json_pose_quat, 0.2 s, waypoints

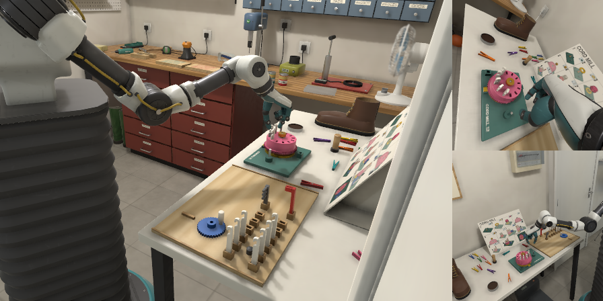R 646 -196 148, 2 0 -100, 98 -18 2, 13, tips 15 27 124, 15 67 125, 6 43 74, -10 41 66, -21 39 59. Base. Camera -8 -953 535, 47 76 -45, 86 -50 5
{"arm": {"position": [0.646, -0.196, 0.148], "rotation": [0.007, 0.768, 0.641, 0.006], "gripper": 0.013, "thumb": [0.015, 0.027, 0.124], "index": [0.015, 0.067, 0.125], "middle": [0.006, 0.043, 0.074], "ring": [-0.010, 0.041, 0.066], "little": [-0.021, 0.039, 0.059]}, "base": [0.000, 0.000, 0.000]}

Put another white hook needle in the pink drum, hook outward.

{"arm": {"position": [0.608, -0.248, 0.146], "rotation": [0.004, 0.811, 0.585, 0.003], "gripper": 0.014, "middle": [0.006, 0.044, 0.073], "ring": [-0.010, 0.041, 0.065], "little": [-0.021, 0.040, 0.059]}}
